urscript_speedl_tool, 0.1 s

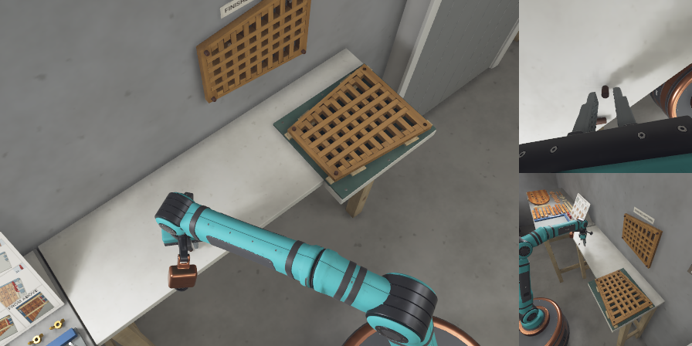R -211 1378 491, 0 100 0, 99 0 13, 25. Camera 1419, -1 89 46, 100 1 0

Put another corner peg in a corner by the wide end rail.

speedl(in_tool([0.000, 0.000, 0.000, 0.00, 0.00, 0.00]), a=5)
rq_move(198)
